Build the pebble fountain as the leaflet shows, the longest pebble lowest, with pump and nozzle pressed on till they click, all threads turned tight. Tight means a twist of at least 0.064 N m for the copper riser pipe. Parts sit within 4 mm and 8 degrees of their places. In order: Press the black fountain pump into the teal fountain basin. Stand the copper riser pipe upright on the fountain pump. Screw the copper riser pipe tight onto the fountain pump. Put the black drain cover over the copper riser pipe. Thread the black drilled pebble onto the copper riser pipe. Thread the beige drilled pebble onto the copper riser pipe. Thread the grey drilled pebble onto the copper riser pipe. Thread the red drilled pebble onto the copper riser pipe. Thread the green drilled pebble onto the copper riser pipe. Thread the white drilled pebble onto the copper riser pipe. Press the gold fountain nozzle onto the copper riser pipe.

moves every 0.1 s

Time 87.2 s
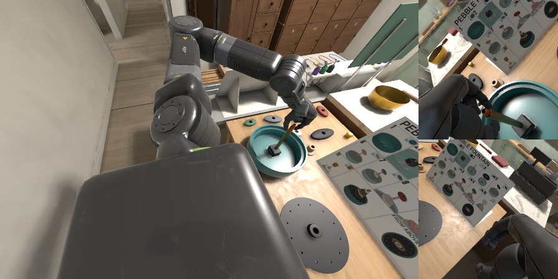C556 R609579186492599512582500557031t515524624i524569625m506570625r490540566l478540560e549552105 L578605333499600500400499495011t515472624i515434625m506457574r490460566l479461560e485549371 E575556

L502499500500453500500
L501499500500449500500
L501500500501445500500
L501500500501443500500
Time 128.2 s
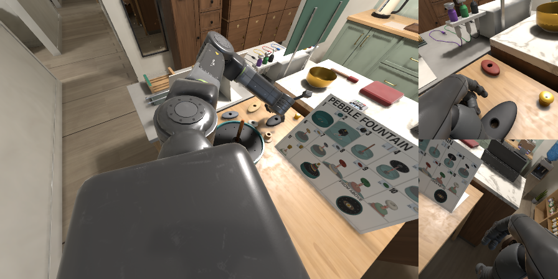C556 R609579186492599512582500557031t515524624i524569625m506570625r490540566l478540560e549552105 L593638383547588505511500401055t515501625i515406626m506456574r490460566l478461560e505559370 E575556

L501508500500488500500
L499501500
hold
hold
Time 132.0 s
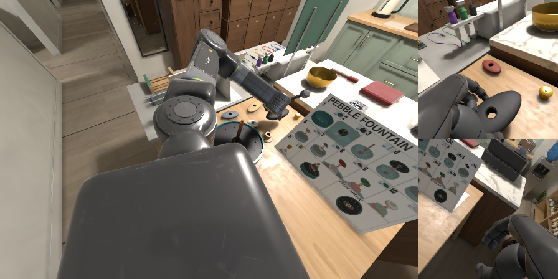C556 R609579186492599512582500557031t515524624i524569625m506570625r490540566l478540560e549552104 L587632379546589501501500400035t514487624i516419625m506456566r490459558l479460553e500558371 E575556

L472448483500527499500
L472450481500527500500
L470453479500527500500m500499498r500499499l500499499
L469455477499527500500
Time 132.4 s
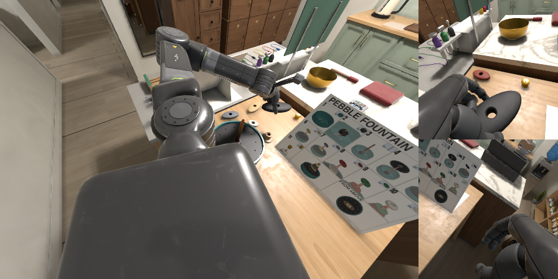C556 R609579186492599512582500557031t515524624i524569625m506570625r490540566l478540560e549552104 L576613371543589484465500406035t514487624i516419625m506455563r490458557l478459551e473555369 E575556

L467458477499527500500
L466460476499527499500t504477496r499499499
L464463474500527499500e452506475
L463466473500527500500e458508475
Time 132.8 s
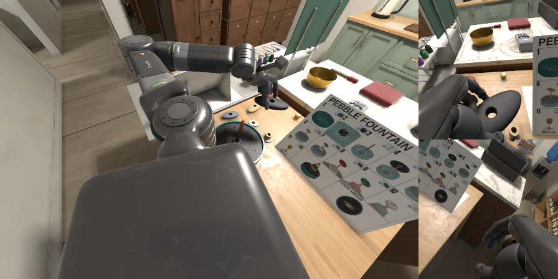C556 R609579186492599512582500557031t515524624i524569625m506570625r490540566l478540560e549552105 L561598360535589469433501426035t516487624i516419625m506455563r490458556l478459551e451557360 E575556

L461470471499528500500e460509473
L459476469499528500500e466507473
L458482468499528500500e467509472
L456493467499527501500e472514472
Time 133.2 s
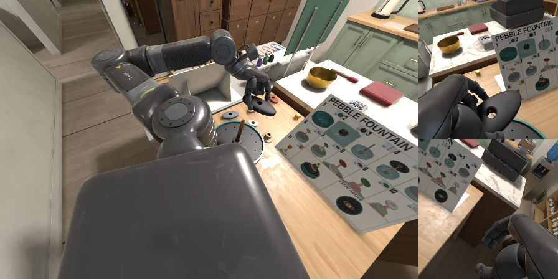C556 R609579186492599512582500557031t515524624i524569625m506570625r490540566l478540560e549552105 L543590347521589459410501456035t516487624i516419625m506455563r490458556l478459551e436561349 E575556

L463500471499524500500e477514475
L473511478499520500500
L486511488499513500500
L495507496499507501500
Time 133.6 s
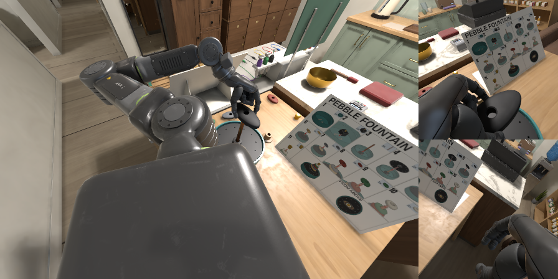C556 R609579187492599512582500557031t515524624i524569625m506570625r490540566l478540560e550552105 L533593339512589455403501478035t516487624i516419625m506455563r490458556l478459551e430565341 E575556

L500501500499502501500
hold
hold
L500504500500499502500
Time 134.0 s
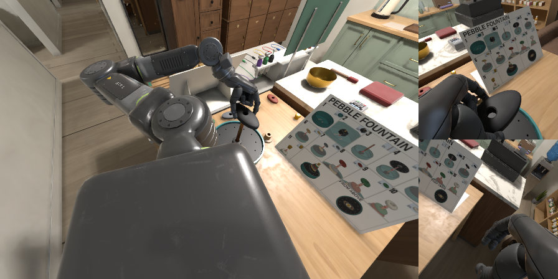C556 R609579186492599512582500557031t515524624i524569625m506570625r490540566l478540560e550552105 L533594339510588454402500479035t516487624i516419625m506455563r490458556l478459551e430565341 E575556

L501509500500498502500
L502513500500498502500
L502514501
L501516501
